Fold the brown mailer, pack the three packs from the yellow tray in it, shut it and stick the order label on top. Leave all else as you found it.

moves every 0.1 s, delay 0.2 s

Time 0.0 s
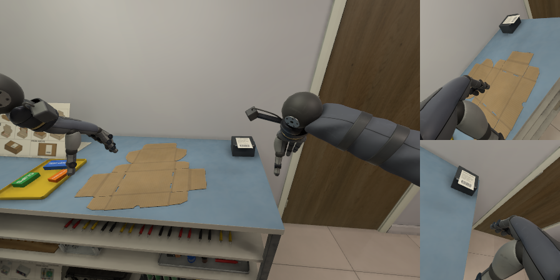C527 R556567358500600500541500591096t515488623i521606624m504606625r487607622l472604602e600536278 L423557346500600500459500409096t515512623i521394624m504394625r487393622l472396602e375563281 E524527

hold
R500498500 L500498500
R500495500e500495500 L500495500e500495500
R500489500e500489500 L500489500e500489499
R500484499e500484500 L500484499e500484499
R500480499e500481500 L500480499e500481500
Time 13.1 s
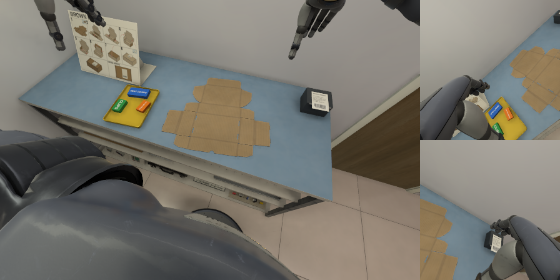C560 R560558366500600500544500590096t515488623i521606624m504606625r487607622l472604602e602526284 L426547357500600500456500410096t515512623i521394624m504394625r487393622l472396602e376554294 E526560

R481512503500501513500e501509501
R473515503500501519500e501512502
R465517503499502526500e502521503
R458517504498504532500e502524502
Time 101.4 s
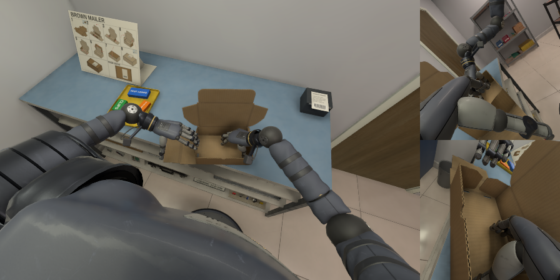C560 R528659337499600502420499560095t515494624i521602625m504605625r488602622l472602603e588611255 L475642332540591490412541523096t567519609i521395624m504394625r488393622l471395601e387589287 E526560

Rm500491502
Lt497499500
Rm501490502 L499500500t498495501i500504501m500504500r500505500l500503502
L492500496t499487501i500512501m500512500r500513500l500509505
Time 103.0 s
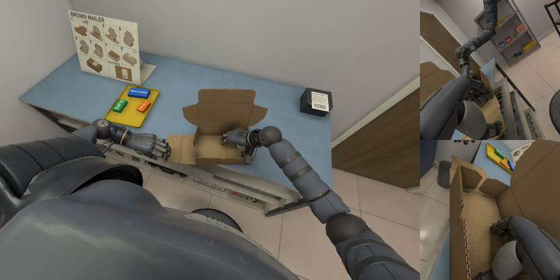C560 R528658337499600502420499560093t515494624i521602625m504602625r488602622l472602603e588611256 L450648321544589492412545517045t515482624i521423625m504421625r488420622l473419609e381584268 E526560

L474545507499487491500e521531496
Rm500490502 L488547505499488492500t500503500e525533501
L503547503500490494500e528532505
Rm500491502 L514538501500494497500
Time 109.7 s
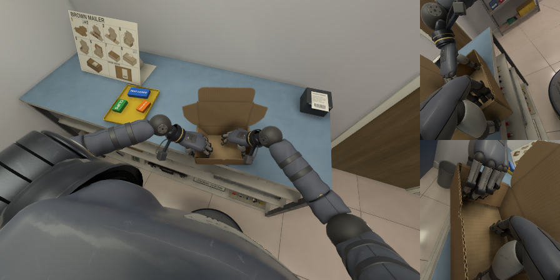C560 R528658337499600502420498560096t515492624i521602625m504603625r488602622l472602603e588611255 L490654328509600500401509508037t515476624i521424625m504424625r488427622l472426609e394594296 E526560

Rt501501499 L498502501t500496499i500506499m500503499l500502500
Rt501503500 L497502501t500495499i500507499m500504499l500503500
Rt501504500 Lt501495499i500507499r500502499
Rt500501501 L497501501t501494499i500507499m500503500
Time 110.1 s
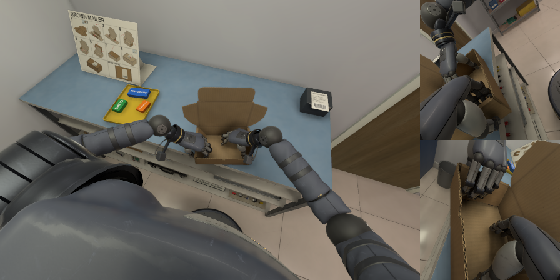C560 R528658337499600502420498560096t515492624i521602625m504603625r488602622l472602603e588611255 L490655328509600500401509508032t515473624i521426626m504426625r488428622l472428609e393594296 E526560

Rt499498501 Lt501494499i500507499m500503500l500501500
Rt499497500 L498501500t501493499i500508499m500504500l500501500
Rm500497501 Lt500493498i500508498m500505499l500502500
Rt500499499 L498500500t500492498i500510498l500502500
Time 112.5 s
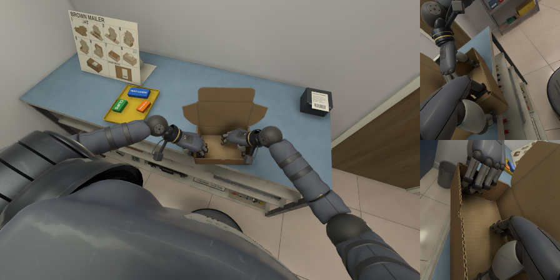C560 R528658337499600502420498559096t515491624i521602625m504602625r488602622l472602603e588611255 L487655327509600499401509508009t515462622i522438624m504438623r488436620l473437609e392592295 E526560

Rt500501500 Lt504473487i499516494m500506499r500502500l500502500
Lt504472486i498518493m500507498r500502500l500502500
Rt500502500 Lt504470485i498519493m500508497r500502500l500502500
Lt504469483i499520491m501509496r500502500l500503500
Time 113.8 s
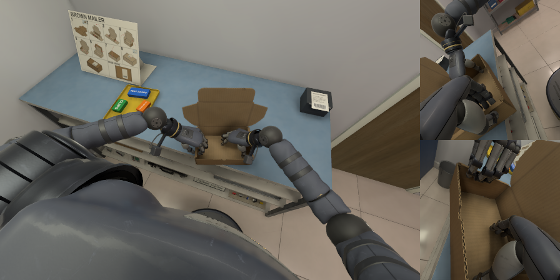C560 R528658337499600502420499559092t515495624i521602625m504602625r488602622l472602603e588611256 L488643327506600500400506508012t516464623i520437625m504437624r488435620l472435609e390587299 E526560

L490498518499496498500t500504501
Rm499499502 L490502518499496498500
L492506514500497498500
L494509510500498499500
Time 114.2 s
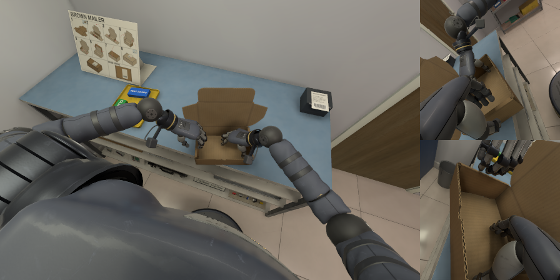C560 R528658337499600502419499559092t515495624i521602625m504602625r488602622l472602603e588611256 L485638332507600500400507504034t515478624i521429625m504429625r488429621l472427609e388583300 E526560

L497510506
L500509503
L500509501
Rt500499500 L499511501i499499500m500498501
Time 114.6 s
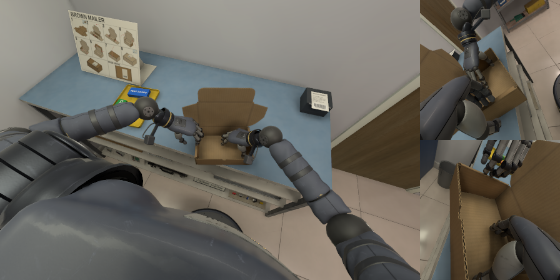C560 R528658337499600502420498559092t515495624i521602625m504602625r488602622l472602603e588611256 L482641336509600500400509501033t515477624i521429626m504429625r488429621l472427609e387582299 E526560

Rt500497500m500499501 L499514501i499498500
Rt500496500 L498516501m501497502
Rt500496500 Lm501496503
Li499496501
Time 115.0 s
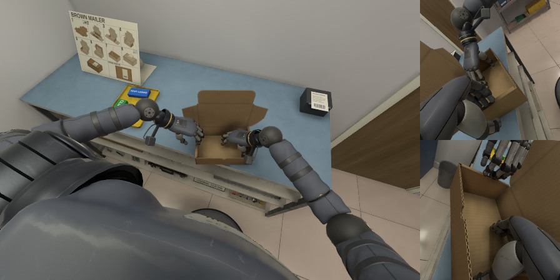C559 R528658337499600502420498559093t515495624i521602625m503603626r488602622l472602603e588611256 L483642337511599501401511501032t515477624i521431625m504431623r488429621l472427609e388584300 E526560

Rt500498499 L497510501m500495504
L497505501m500494505
Rt500500499m500498501 L498500501i500497501
R501507499t499501500 L498497501m500495505
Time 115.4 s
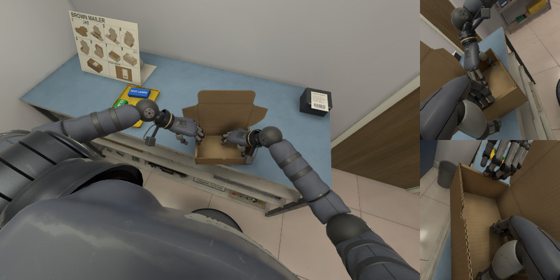C559 R528658337499600502420498560096t515491624i521602625m504603625r488602622l472602603e588611256 L483642337511599501401511501032t515477624i521430625m504430623r488429621l472427609e388583299 E526560

R499501499 L499497501i501501500m500495503
R494496499t500501501m500499501 L500496501
R481496500 L501495500i500502500m500502498
R469497501 L500495500m500504497
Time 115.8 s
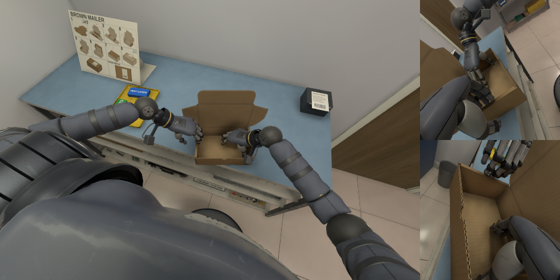C560 R528658337500600501420499560096t515491623i521602625m504602625r488602622l472602603e588611255 L482641336509600500400509501036t515477624i521427626m504425628r488429621l472427609e387582299 E526560

R466499503m500501499 L499495499
R471500507 L500496499
R485500515 L501497500
R497500521 L501497501
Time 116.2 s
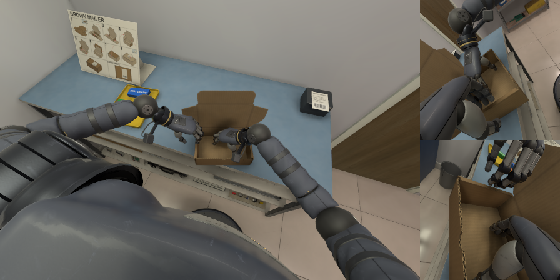C560 R517657337501600499420502559095t515492624i521602625m504601626r488602622l472602603e581612259 L482638336509600500400509501034t515477624i521429626m504428626r488429621l472427609e387581300 E526560

R503500524 L500497500
R503499524 L500497500
R502499524
R502499520e497486517 L500498500
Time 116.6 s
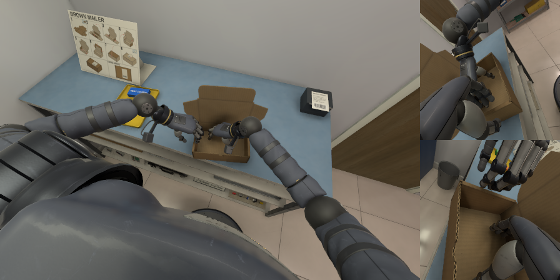C560 R513657345502600499420502559095t515492624i521602625m504602625r488602622l472602604e575609266 L482637336509600500400509501034t515477624i521429626m504429625r488429621l472427609e386580300 E526560

R504495507e509489509 L500498500
R505492494e514496499
R503494492 L501499499
hold
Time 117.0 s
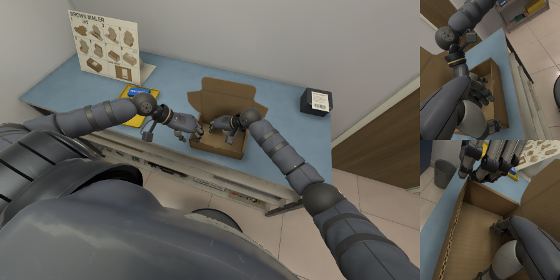C560 R514656352502600499420502559095t515492624i521602625m504602625r488602622l472602604e575604272 L482636336509600500400509501034t515477624i521429626m504429625r488429621l472427609e387579300 E526560

hold
R500501500
R502498499500501500500t500506500i500497500m500495500r500496500l500497501 L498500502500499500500t500506500i500495500m500495500r500494500l500494500
R509489495501505501500t500513500i500490500m500488500r500489500l500492504 L493500510500496500500t500514500i500487500m500487500r500486500l500486500
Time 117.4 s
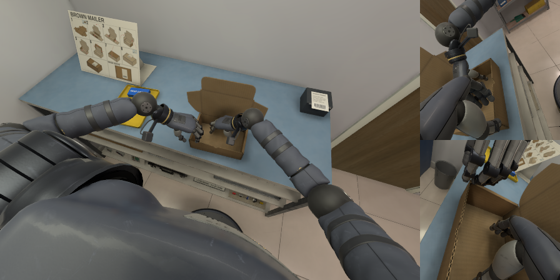C560 R515654350502600499420502559095t515492624i521602625m504602625r488602622l472602604e577604272 L482636336509600500400509501034t515477624i521429626m504429625r488429621l472427609e386579300 E526560

R516478490502510501500i500489500m500488500l500493503 L487500521500492501500t500515500i500485500m500485500r500485500l500486500
R523469486503514502500t500511500i500490500m500488500r500489500 L480501532499488501500
R528464485503516503500t500513500i500490500m500488500r500489500l500491503 L476501539499485501500
R532463486503517503500t500514500i500489500m500488500r500489500l500487501 L476501543500483501500l500499500
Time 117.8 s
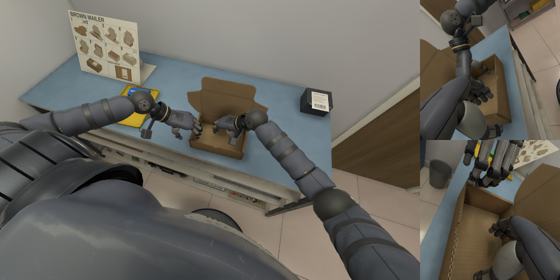C560 R518650348501600500424500565075t515502624i521593626m504592625r488593622l472596606e581605268 L479636341508600500400508495055t515488624i521418626m504418625r488417622l472414609e385577300 E526560

R533463487503517503500t500512500i500490500m500488500r500489500l499489500 L477500544500483501500
R534464487503518503500t500510500i500489500m500488500r500488500 L478499545500483501500
R534464488503518503500t500508500i500488500m500495500r500489500l499491499 L480499545499483502500
R535466490503517503500t500502500i500494500m500495500r500494500l500494500 L481500545499483502500
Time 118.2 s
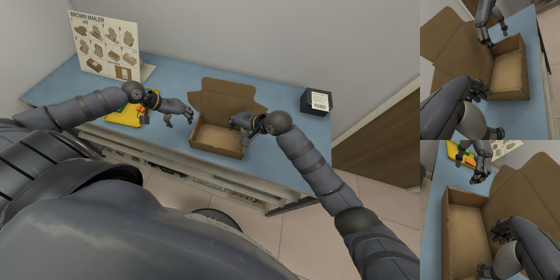C560 R531634342497600506443493582048t515517624i521581626m504578625r488581622l473580610e593607258 L469636359507600501404507471065t515493624i521413626m504413625r488413621l472411609e385575301 E526560

R536466491503517502500t500502500i500495500r500497500l500494500 L482500546500483501500
R537467491503518502500t500503499i500497499 L484499547500483501500
R537467492503518503500t501514497i500491498m500496499 L485498547500483502500
R538468493504517503500t500504499i500497499m500499499 L486498547500483502500
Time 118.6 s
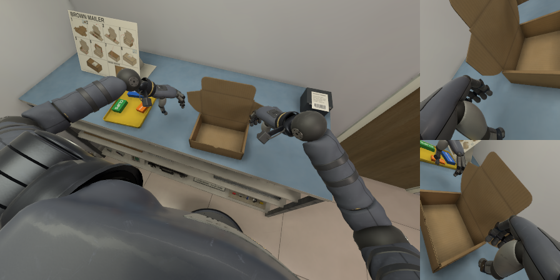C560 R547619338495599512467487593033t515523624i521571626m504571625r488571622l473573609e601606250 L460636378505600501415505448065t515493624i521413626m504413625r488413621l472411609e389579305 E526560

R539468493504517502500t500498500i500502500m500500501 L487498548500483501500
R540468493503518502500t499493502m500502501 L487498548500483501500
R540468494503518503500 L487498548500484502500
R540469495503517503500 L486498547500484502500
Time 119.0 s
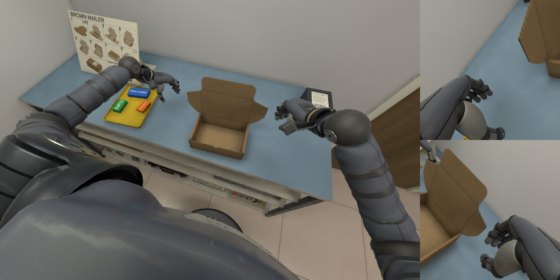C560 R563604335495598520493480598023t516529623i521566625m504568625r488570622l472572609e607603245 L454635399504600501431503428065t515493624i521413626m504413625r488413621l472411609e397584313 E526560

R540469496503517503500 L485497547500484502500
R541469496504518503500 L483497547500484502500
R539470495504517502500 L483497545500486501500
R533475495502514502500 L486498536501488501500
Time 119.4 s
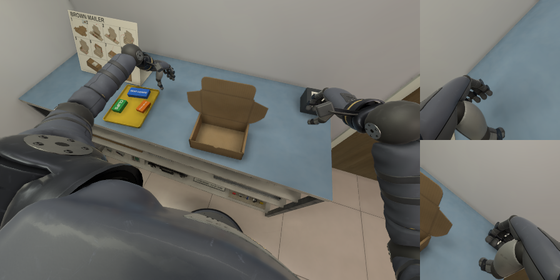C560 R580591333496597526520476595030t515524625i521569625m504570626r488570622l472572609e612599244 L448634419502600500450501413065t515493624i521413626m504413625r488413621l472411609e410586324 E526560

R524481497502510501500 L490498526501491501500
R512490498501506500500 L494499513
L497499504501499501500
R500500499500500500500
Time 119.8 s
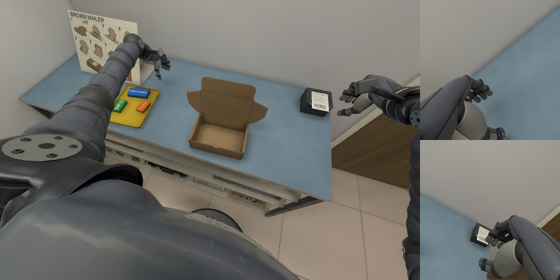C560 R595580332499595530540473587030t515524625i521569625m504570626r488570622l472572609e615595244 L442633435501600499466500406065t515493624i521413626m504413625r488413621l472411609e422581334 E526560

hold
R500500500
hold
hold
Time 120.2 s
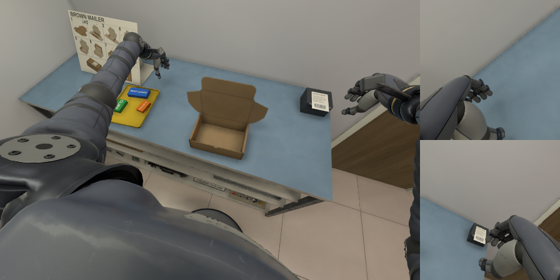C560 R596579331499595531542472587030t515524625i521569625m504570626r488570622l472572609e616595244 L441633436500600500467500406065t515493624i521413626m504413625r488413621l472411609e423581335 E526560

R499499500 L500500499
R499498499
hold
hold
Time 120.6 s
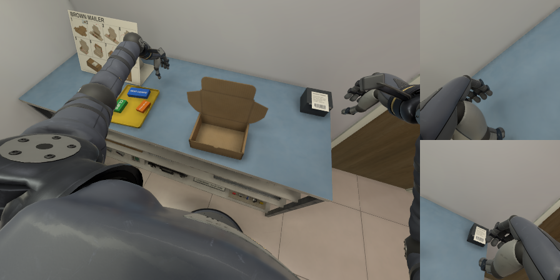C560 R596579331499595531542472587030t515524625i521569625m504570626r488570622l472572609e615595244 L441633436500600500467500406065t515493624i521413626m504413625r488413621l472411609e423581335 E526560

hold
B500500506
B500500521
R499500501 L499500499 B500500540
L497501500 B500500552
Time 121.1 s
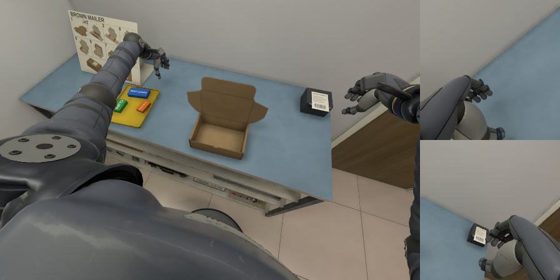C560 R595578331499595531542472587030t515524625i521569625m504570626r488570622l472572609e615595244 L441633436500600500467500406065t515493624i521413626m504413625r488413621l472411609e423581335 E526560

L496501500 B500500553
B500500544
B500500526
L504498499
